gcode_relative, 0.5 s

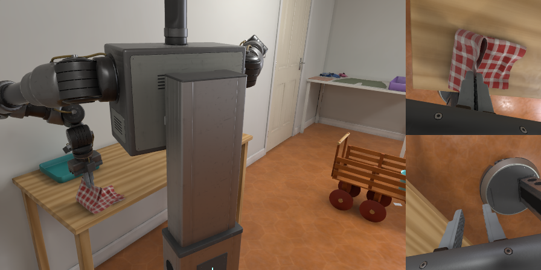R 284 -318 163, 0 6 -100, -100 4 0, 30. L 353 224 97, 10 -8 -99, 29 -95 11, 2. Base. Camera -717 381 692, 79 -49 -36, -52 -85 3

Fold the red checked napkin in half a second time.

T2 G91 G1 X10.8 Y-36.1 Z-5.7 A8.4 B2.2 C0.2 S0.5
